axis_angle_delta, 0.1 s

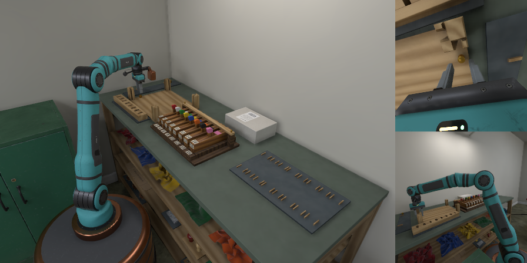R 807 -105 926, 0 0 -100, 79 62 0, 36. Base. Camera -887 -622 1610, 86 6 -51, 6 -100 -1

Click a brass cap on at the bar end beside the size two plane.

position: 0.2 0.0 -2.7; rotation: -0.37 0.93 0.00 0.5
base: 0.0 0.0 0.0
